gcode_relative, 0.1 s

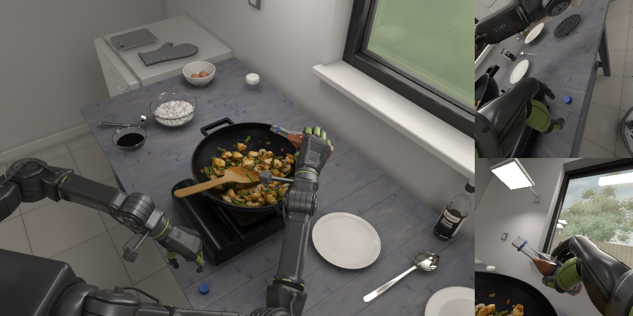R 652 -492 283, 88 15 -44, 47 -27 84, 38, tips 16 15 124, 20 69 125, 3 68 125, -13 67 122, -27 63 109. L 311 -243 93, 0 0 -100, -2 100 0, 30, tips 15 -16 124, 15 -78 125, 6 -44 74, -10 -40 65, -22 -39 58. Camera -163 -491 984, 70 16 -69, 22 -98 -1

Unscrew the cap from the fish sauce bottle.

T1 G91 G1 X1.3 Y-0.5 Z-1.8 A-1.5 B-0.1 C0.0 S22.7
T2 G91 G1 X1.9 Y19.9 Z9.5 A-0.1 B0.2 C-0.2 S29.9
